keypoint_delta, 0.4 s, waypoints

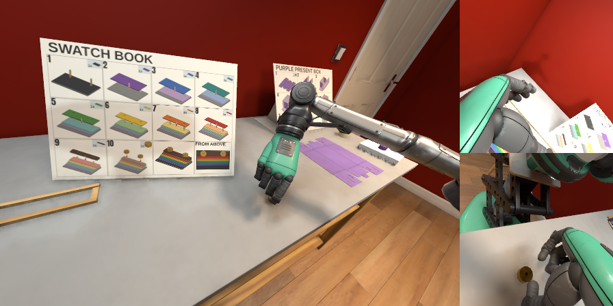R 142 273 244, 0 100 -1, -40 -1 -92, 19, tips 17 23 106, 17 71 108, 6 44 74, -9 40 66, -21 39 59. L -335 -82 -135, 20 36 91, 98 -10 -18, 96, tips 15 12 123, 21 -106 124, 4 -106 125, -13 -107 122, -28 -104 102. Base. Head -20 14. Camera 304, 7 57 82, 99 -13 0

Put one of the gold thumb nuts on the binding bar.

R501519500497499497500500505t500501500i500498500m500500500r500500500l500500500 L500500500 E501500
